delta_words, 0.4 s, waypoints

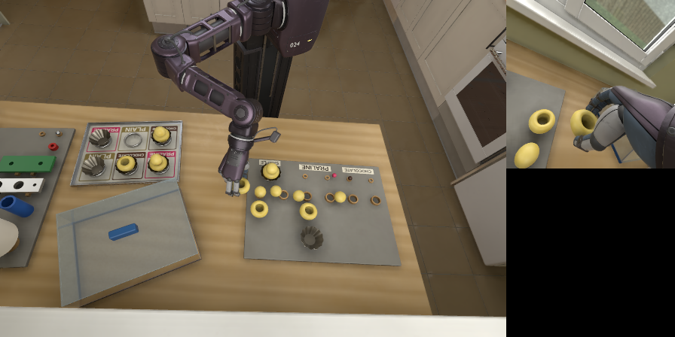R 10 631 295, 11 99 -11, -41 -5 -91, 43, tips 13 9 105, 20 65 105, 5 65 105, -8 36 49, -18 35 44. Base. Camera 770, 6 87 48, 100 -7 0

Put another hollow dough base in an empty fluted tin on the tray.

R left 150 away 33 cw 16 close 15t500507500i500498500m500495499r500499500l500500500 B500500500
